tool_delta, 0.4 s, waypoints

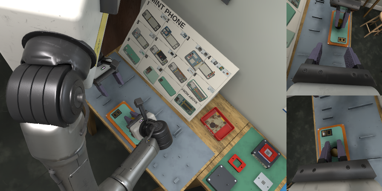R 68 1006 327, -50 69 53, 73 1 68, 18. L -8 960 431, 53 63 -57, -73 0 -68, 64. Base. Camera 1054, 10 92 39, 99 -11 0

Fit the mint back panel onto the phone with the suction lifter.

R495493507497499498482 L500500499
